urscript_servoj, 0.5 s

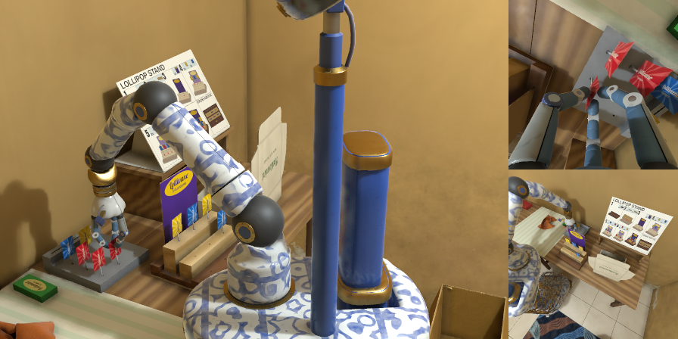R joints 34 43 -10 93 8 46 -13, 451 -336 99, -4 0 -100, 83 -56 -4, 13, tips 0 -14 147, 13 8 147, -12 8 147. Torso joints 559. Base. Camera 152 1219 1038, -5 -90 -43, -100 6 0
servoj([0.5952, 0.7562, -0.1790, 1.6152, 0.1461, 0.8040, -0.2342])
rq_move(231)
set_thumb([0.000, -0.014, 0.147])
set_index([0.013, 0.008, 0.147])
set_middle([-0.012, 0.008, 0.147])
set_torso([0.559])
set_base([0.000, 0.000, 0.0000])

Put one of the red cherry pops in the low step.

rq_move(255)
set_thumb([0.000, -0.005, 0.142])
set_index([0.003, 0.001, 0.141])
set_middle([-0.001, 0.000, 0.140])
